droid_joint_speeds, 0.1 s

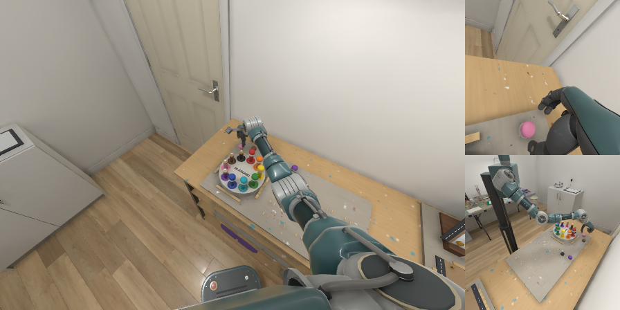R joints 43 12 -18 55 16 -58 8, 726 -183 76, 0 0 -100, 100 1 0, 55, tips 15 12 124, 24 82 126, 6 82 126, -10 40 66, -21 39 60. Torso joints 860. Base. Camera 130 -18 715, 61 -12 -78, -19 -98 0

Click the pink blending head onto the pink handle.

[-0.01, -0.07, 0.00, -0.31, -0.08, 0.28, 0.07, 0.59, 0.000, 0.060, 0.000, 0.000, -0.060, 0.000, 0.000, -0.060, 0.000, 0.000, 0.000, 0.000, 0.000, 0.000, 0.000, 0.001, 0.000, 0.000, 0.00]
